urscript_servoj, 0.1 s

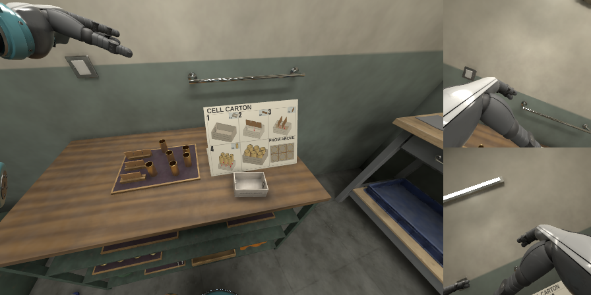R joints 106 31 -47 128 -134 78 -56, 425 5 592, 35 90 -26, 91 -25 34, 96, tips 15 -12 123, 21 106 124, 4 106 125. L joints 66 55 -6 133 53 -90 106, 488 275 501, 67 -65 -37, -73 -67 -14, 96, tips 15 12 123, 21 -106 124, 4 -106 125. Torso joints 302. Base. Camera 152 13 544, 74 10 -67, 14 -99 0
servoj([1.8526, 0.5424, -0.8279, 2.2368, -2.3323, 1.3590, -0.9700]) # right
rq_move(0) # right
set_thumb([0.015, -0.012, 0.123]) # right
set_index([0.021, 0.106, 0.124]) # right
set_middle([0.004, 0.106, 0.125]) # right
servoj([1.1604, 0.9659, -0.1120, 2.3153, 0.9247, -1.5729, 1.8470]) # left
rq_move(0) # left
set_thumb([0.015, 0.012, 0.123]) # left
set_index([0.021, -0.106, 0.124]) # left
set_middle([0.004, -0.106, 0.125]) # left
set_torso([0.302])
set_base([0.000, 0.000, 0.0000])

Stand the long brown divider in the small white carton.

servoj([1.8486, 0.5515, -0.8226, 2.2396, -2.3270, 1.3543, -0.9731]) # right
servoj([1.1728, 0.9599, -0.1243, 2.3170, 0.9188, -1.5797, 1.8516]) # left
set_base([-0.003, 0.028, -0.0548])
